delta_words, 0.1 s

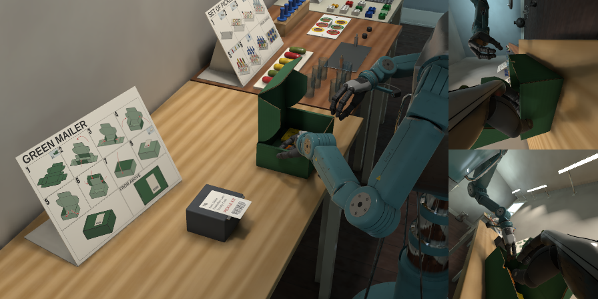R 343 938 1597, -52 74 -43, -57 -67 -48, 19, tips 15 30 124, 21 62 125, 4 65 125. L 165 994 1474, -66 65 38, -43 8 -90, 10, tips 13 -32 124, 23 -57 126, 5 -58 125. Base. Camera 1912, 0 55 83, 100 0 0

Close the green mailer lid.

R right 5 down 2 near 17 cw 1 close 5t500505499i500498499m500497500 L right 6 up 26 near 18 cw 1 tipright 7 open 11t501503500i500490499m500495500 B500500500
